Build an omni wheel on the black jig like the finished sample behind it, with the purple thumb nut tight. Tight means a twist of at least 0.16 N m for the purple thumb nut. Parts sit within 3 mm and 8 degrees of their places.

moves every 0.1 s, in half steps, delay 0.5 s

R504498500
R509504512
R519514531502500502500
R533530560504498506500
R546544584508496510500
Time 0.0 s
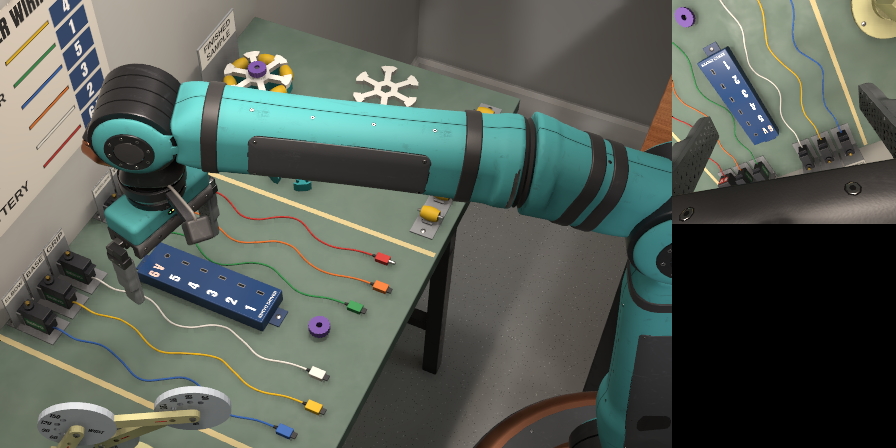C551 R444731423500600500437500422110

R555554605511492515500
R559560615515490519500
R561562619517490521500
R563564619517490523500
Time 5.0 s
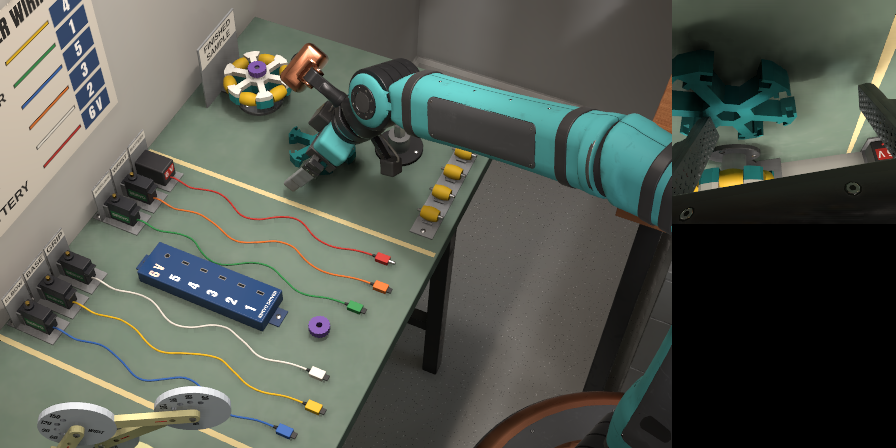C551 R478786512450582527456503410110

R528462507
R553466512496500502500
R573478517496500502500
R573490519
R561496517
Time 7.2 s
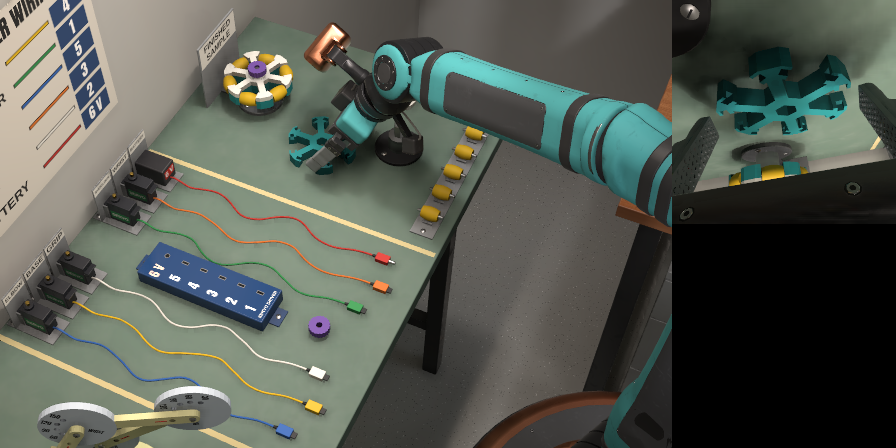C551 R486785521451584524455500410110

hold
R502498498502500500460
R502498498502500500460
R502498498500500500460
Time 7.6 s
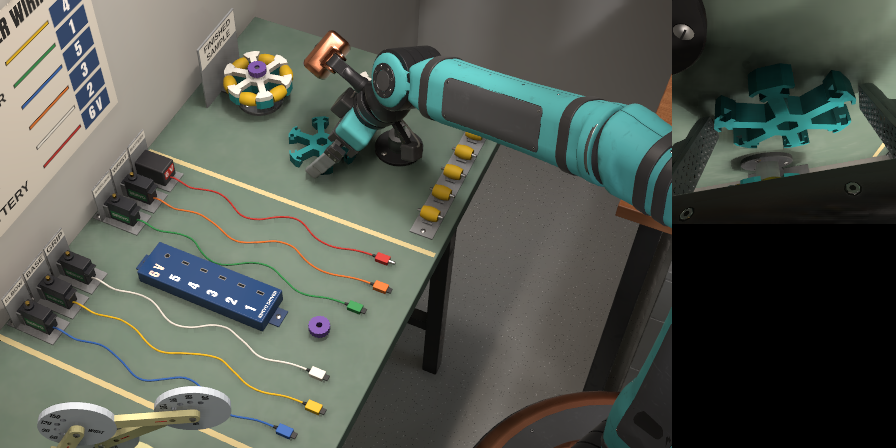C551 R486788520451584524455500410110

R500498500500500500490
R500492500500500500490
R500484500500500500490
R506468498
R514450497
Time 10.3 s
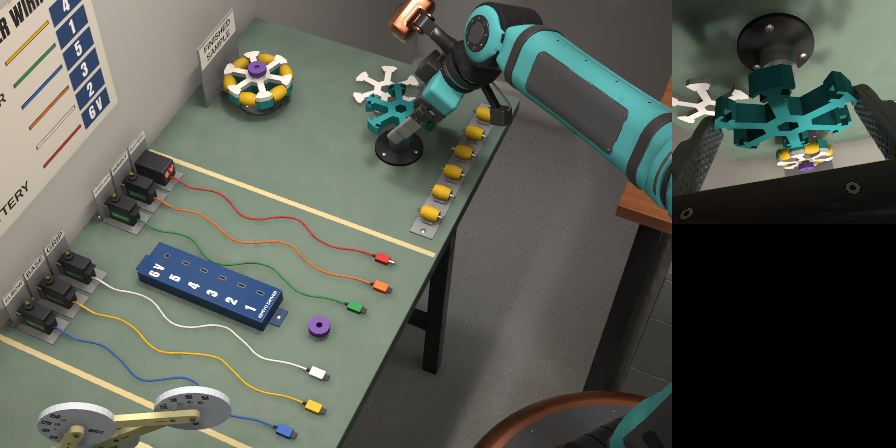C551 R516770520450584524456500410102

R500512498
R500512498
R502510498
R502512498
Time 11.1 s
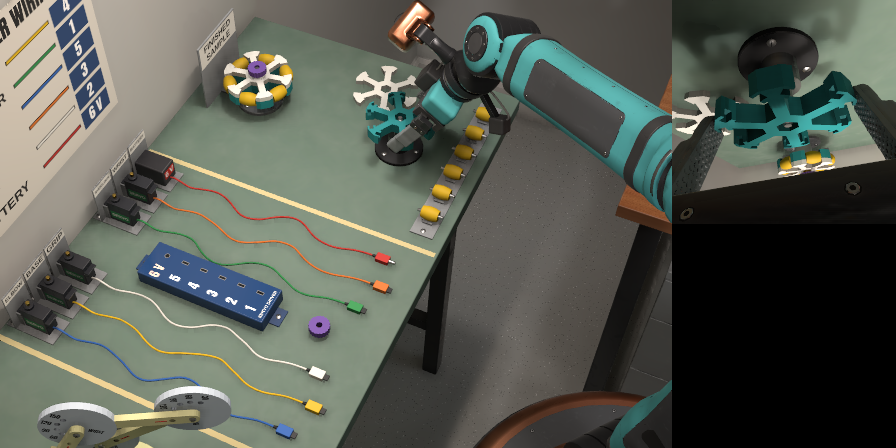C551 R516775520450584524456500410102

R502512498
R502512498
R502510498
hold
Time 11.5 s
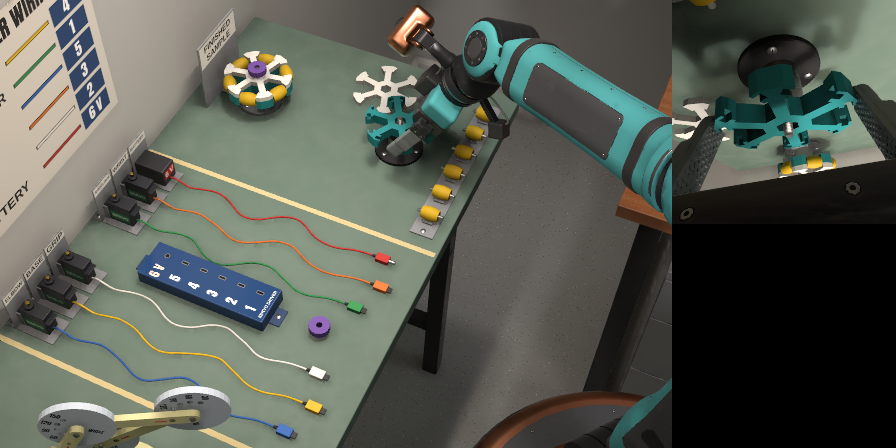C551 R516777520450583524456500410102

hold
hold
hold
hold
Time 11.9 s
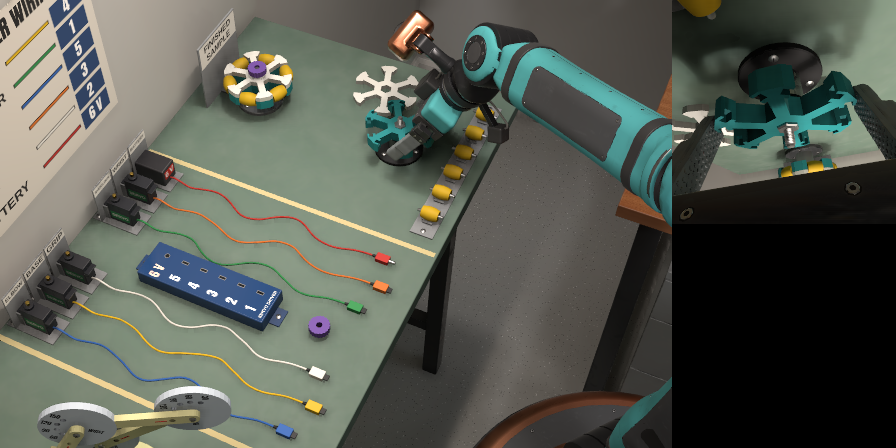C551 R516779520450583524456500410102

R502498498500500498510
hold
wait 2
R502490498
R502474498
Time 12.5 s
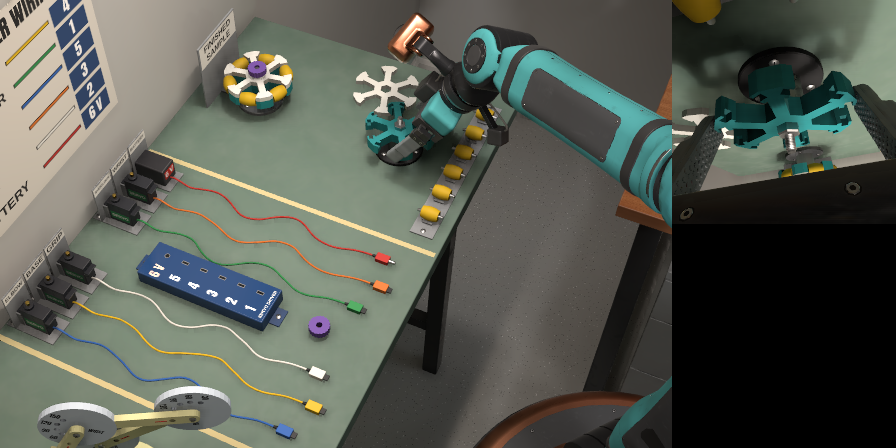C551 R516780520450583524456500410102

R504460492
R507456480
R512464458502500502500
R517478429
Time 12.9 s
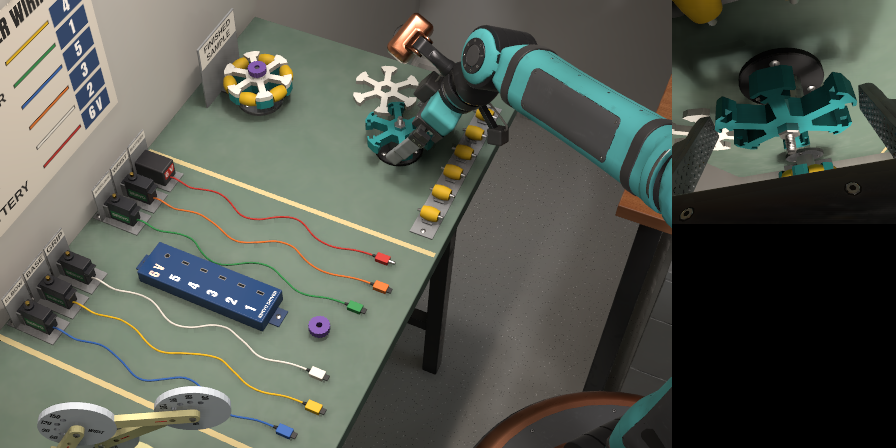C551 R516780520451584524456500410110

R523496401502500504500
R525512383
R526524379502500504500
R523528383
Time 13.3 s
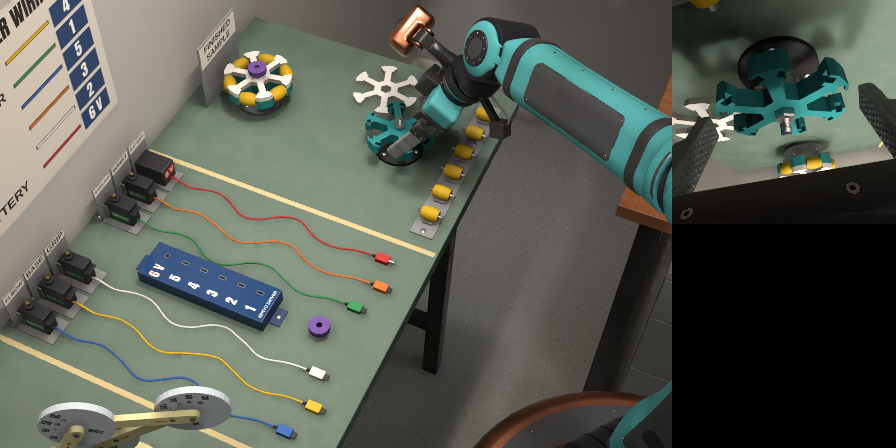C551 R516776519451584524456500410110

R521528399
R516522421500500502500
R512514449
R507506472
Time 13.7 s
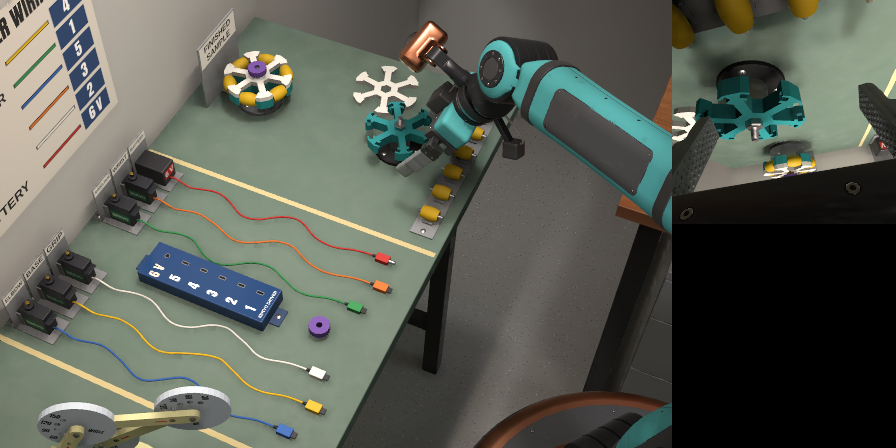C551 R520774505450583525456500410110

hold
hold
hold
hold
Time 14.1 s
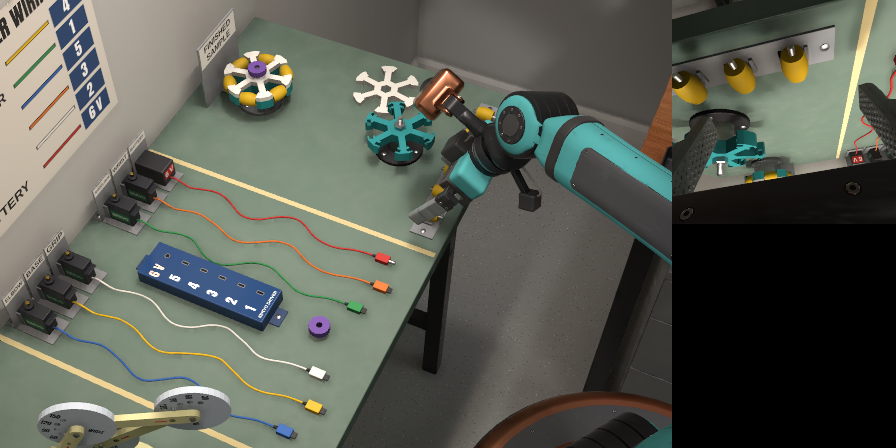C551 R523779488449582526456500410110

R500500500500500500460
R498502502500500500460
R496504504500500500460
R494504504500500500460
R494504504500500500467
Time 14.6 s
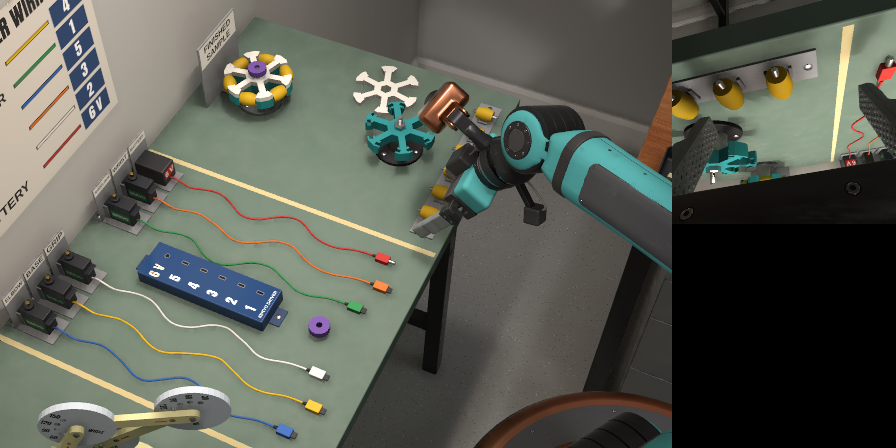C551 R524780485448582525456500410110

R494504502
R496504502
R496506504
R496516502
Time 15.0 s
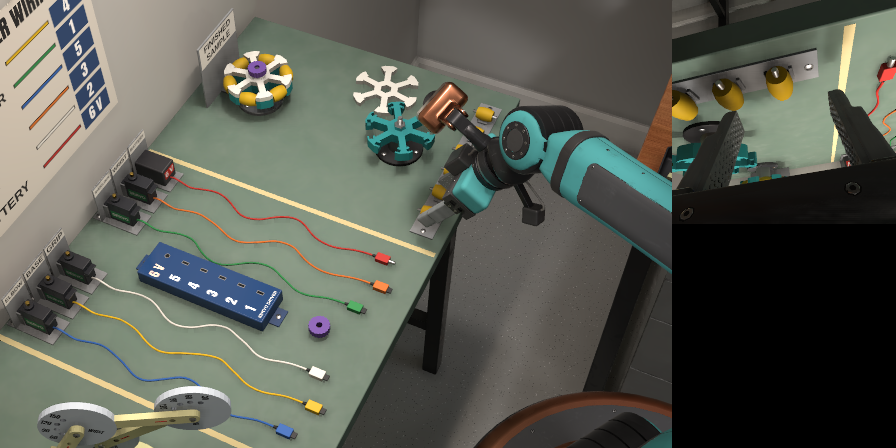C551 R524780485448582525456500410057

R498526502
R500528500
R502520500
R502512500
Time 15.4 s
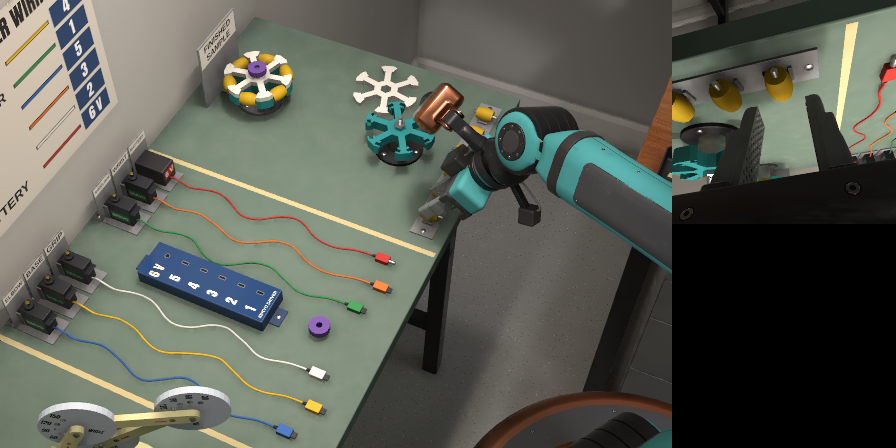C551 R523781485448582525456500410034

hold
hold
hold
R500498498
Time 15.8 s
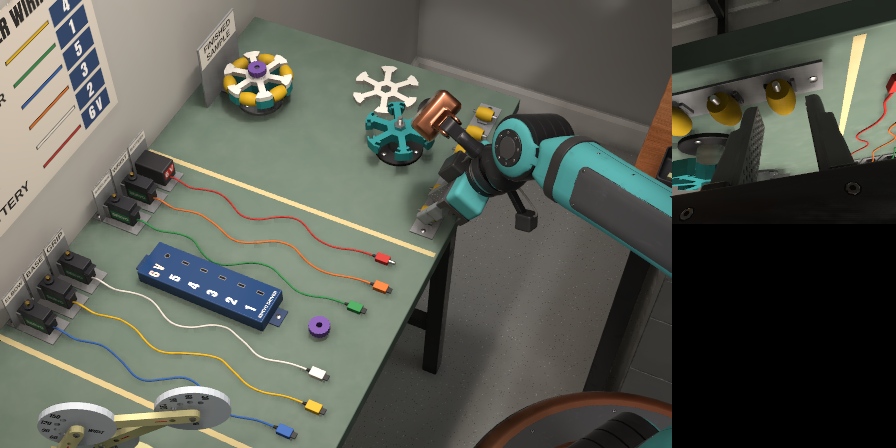C551 R522785486448582525456500410034

hold
hold
hold
R502498500500498500466
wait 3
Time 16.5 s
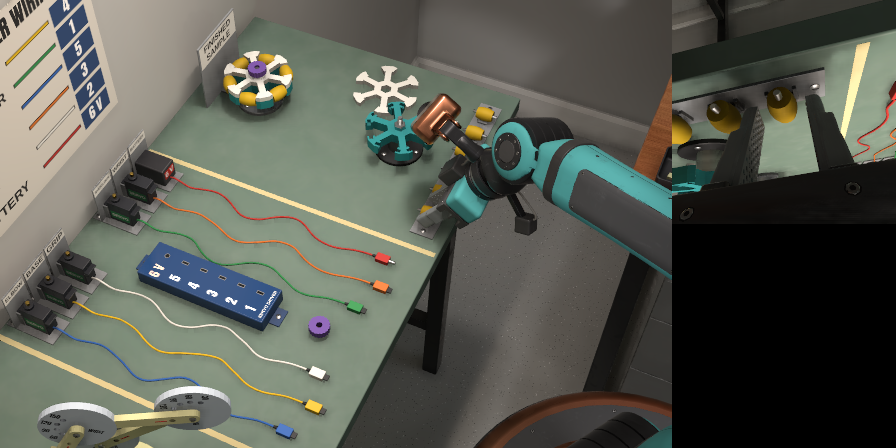C551 R522786486448582525456500410034

R500496500
R500488500
R500476500
R496464506
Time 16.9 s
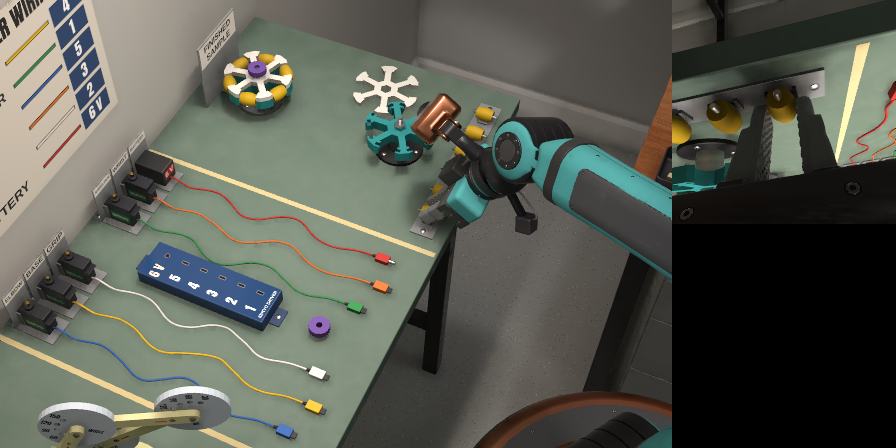C551 R522786486448582525457500410020

R489458516
R478452535
R465448554
R454450576
R446458590
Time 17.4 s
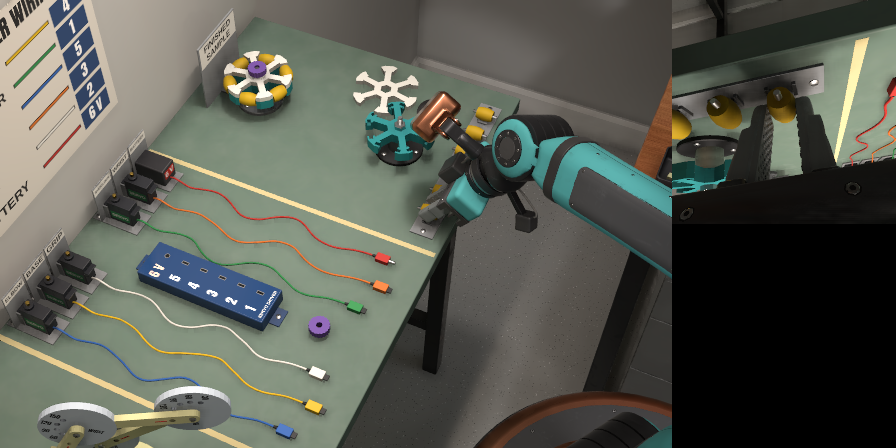C551 R522785486448582525457500410019

R448474594
R452490588
R467504569
R480512547
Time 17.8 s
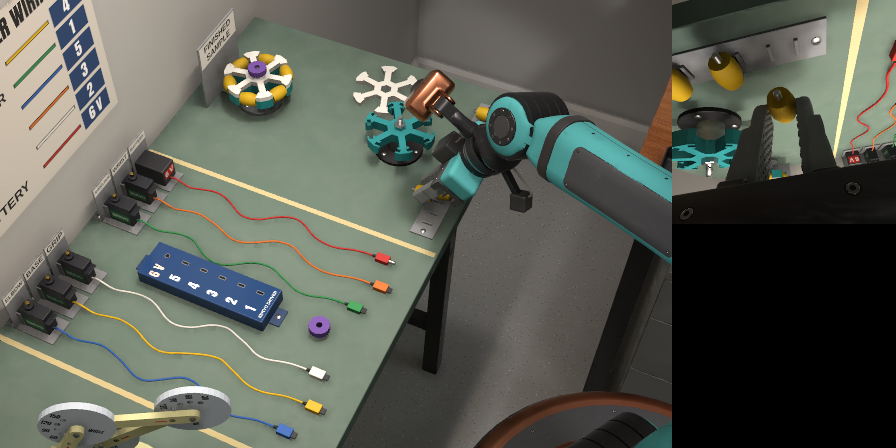C551 R519777490448582525457500410019

R491510526
hold
hold
R502498500
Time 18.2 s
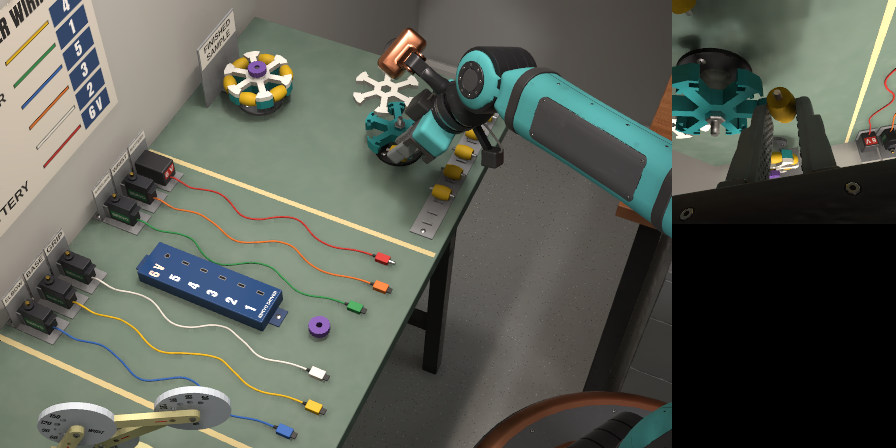C551 R510772505448582524457500410019

hold
hold
R502500498500502500500
R502504498500502498500
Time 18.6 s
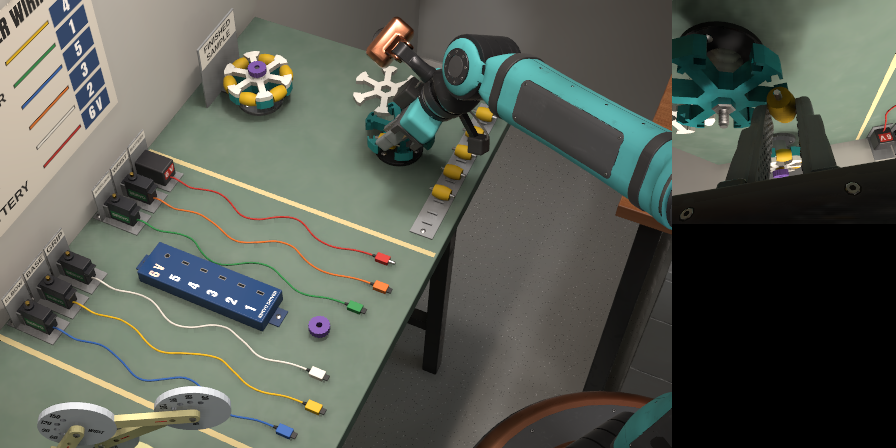C551 R507774511448582525457500410019

R502506496
R502510498
R502510498
R502510498
R502510498
R502510498
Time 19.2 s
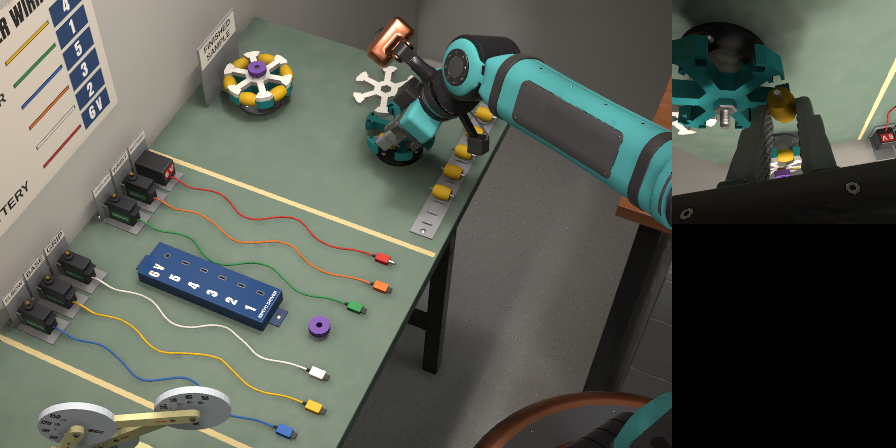C551 R507775512448582525456500410019

R500508500
hold
hold
hold
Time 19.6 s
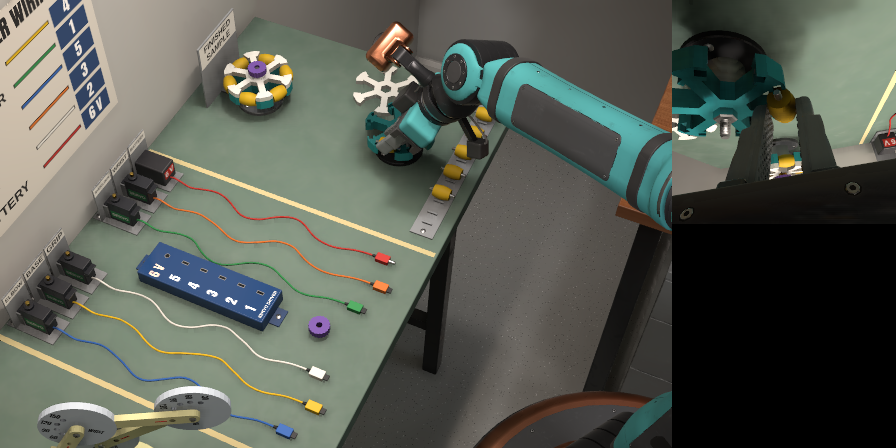C551 R507777511449582525456500410019

R502500498
hold
hold
hold
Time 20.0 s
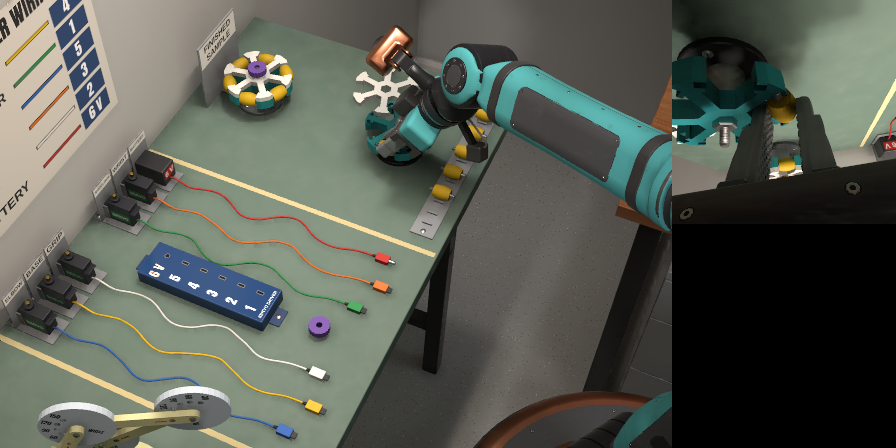C551 R507778511449582525456500410019

R502498498500500500510
R502498500500500500505
hold
R500498500
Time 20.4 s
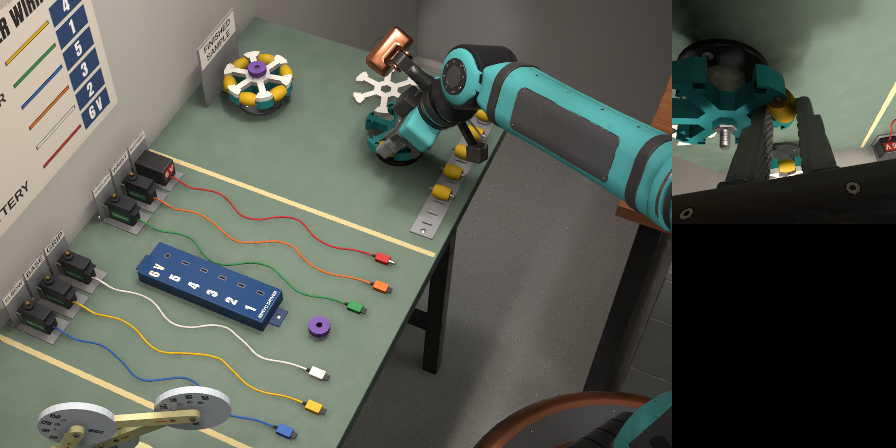C551 R507779511449582525456500410019

R500494498
R500480498
R504464496
R512460491
R525466479
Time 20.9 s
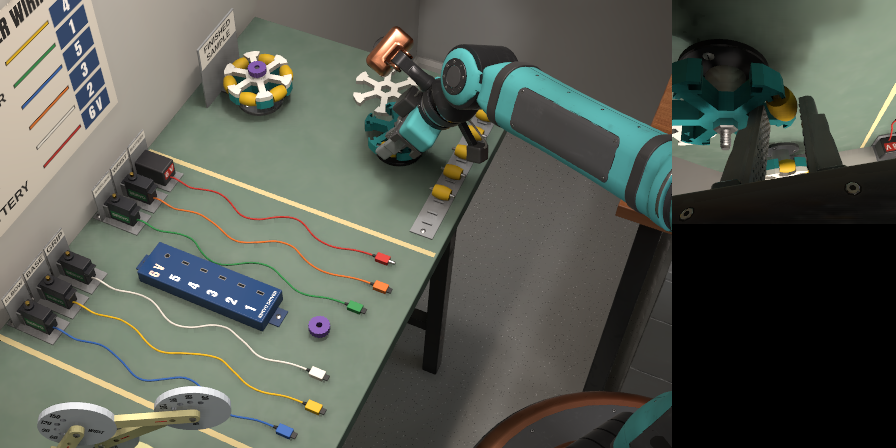C551 R507779512449582525456500410024

R548488462
R571508445
R585526432500500502500
R589534428
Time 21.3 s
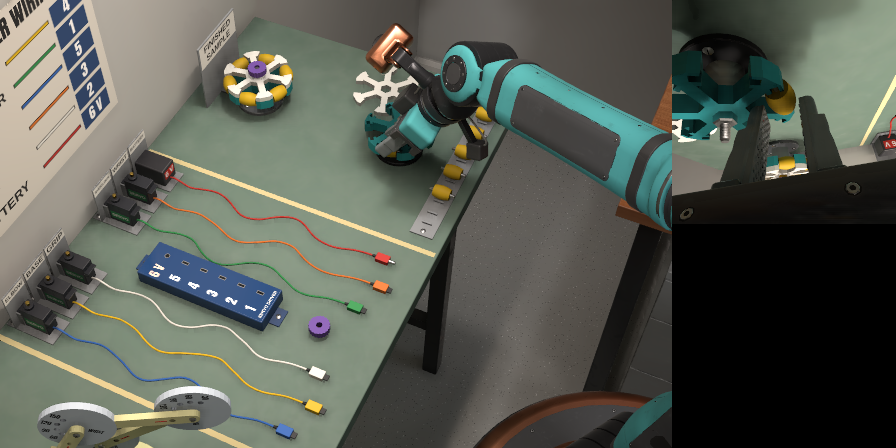C551 R507776511449582525456500410024

R575532437
R556526453
R533516471
hold
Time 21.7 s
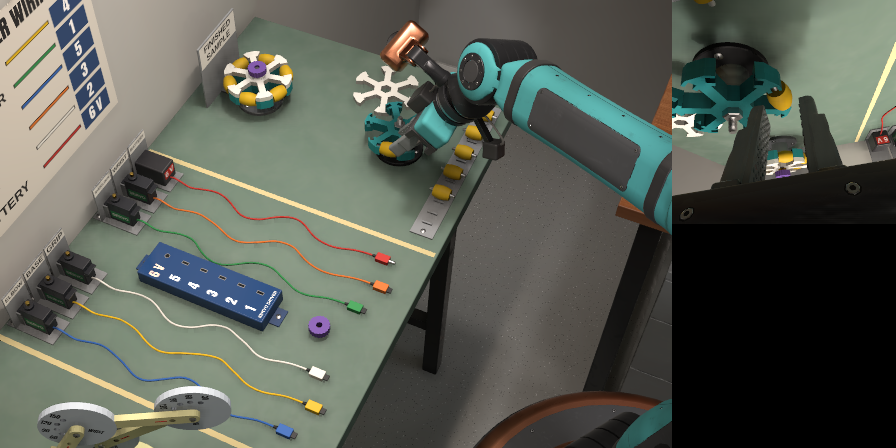C551 R514773507449582525456500410024

hold
hold
R502498500
hold
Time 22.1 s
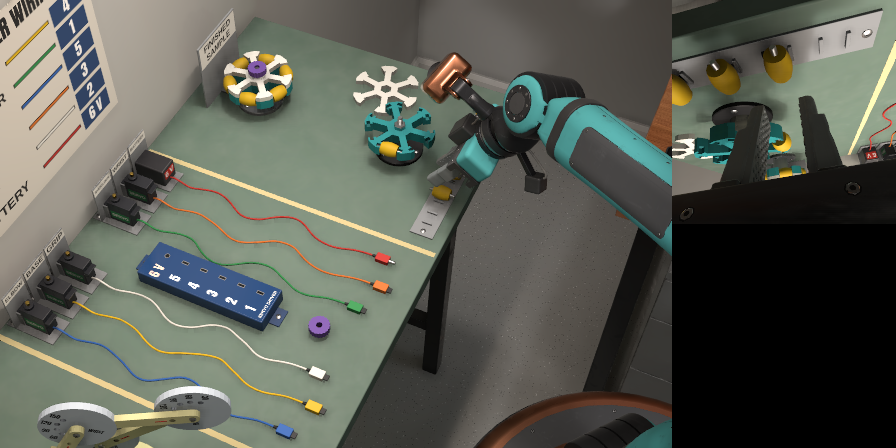C551 R527779496448582525456500410024

hold
R496504504502498500510
R490512508
R490526508
R494532504
R498528500
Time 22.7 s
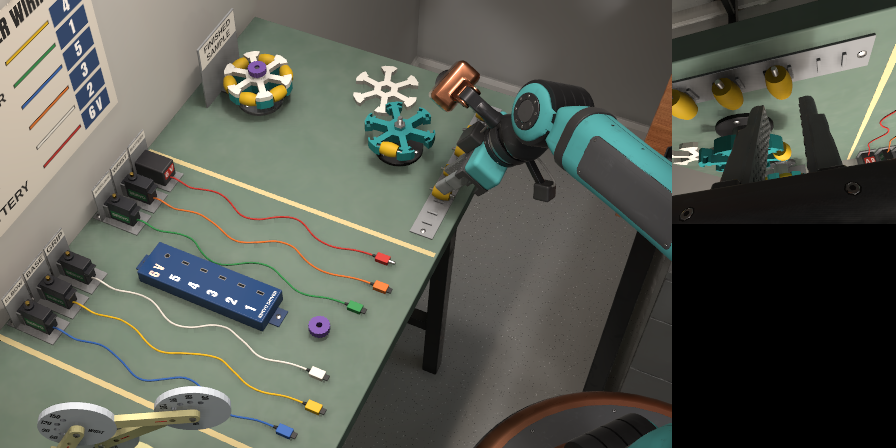C551 R529780495448582525456500410024

R500520498
R500512498
hold
hold
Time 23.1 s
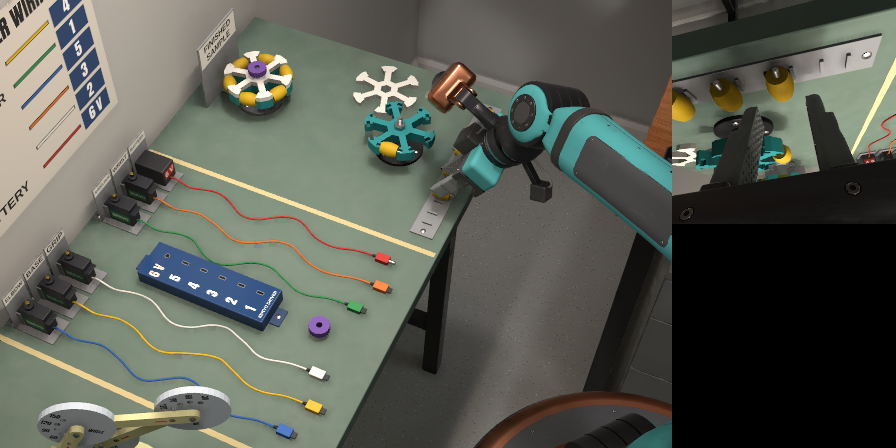C551 R528782496448582525457501410034

hold
hold
R502498500500500500466
hold
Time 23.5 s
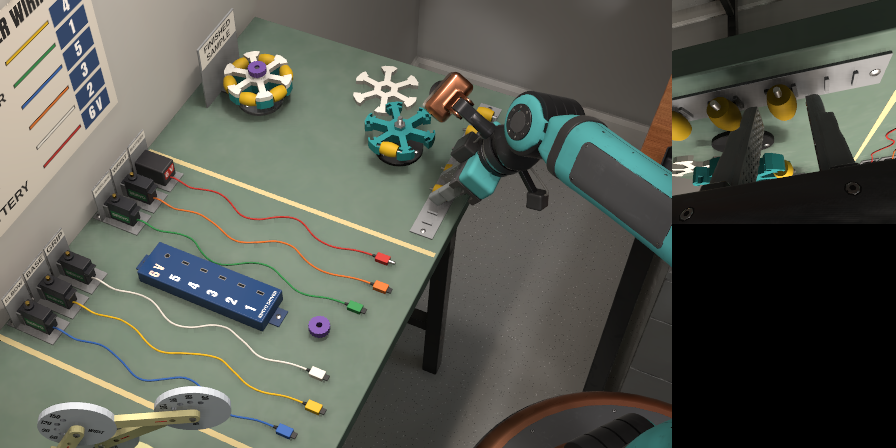C551 R527786496448582525457501410034

hold
hold
R502492500
R502480500
R498468504500504500500
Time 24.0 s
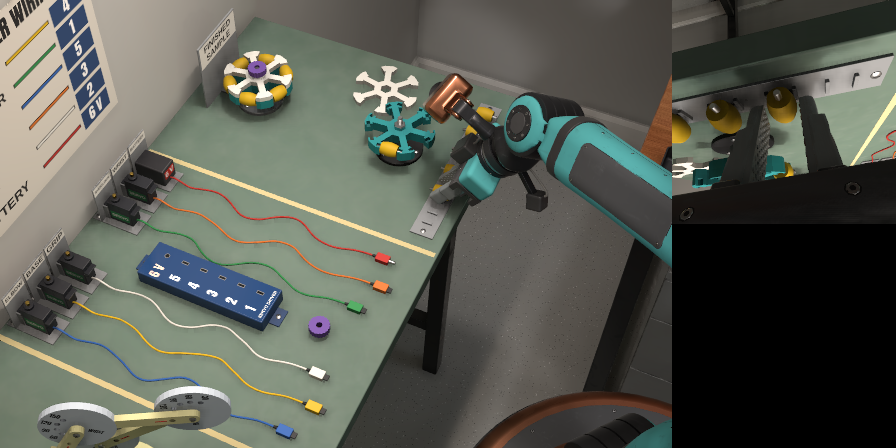C551 R527786496448582525457501410020

R490458510500510500500
R477452521500524500500
R466446535500542500500
R458448544500558502500
R452454550502566502500
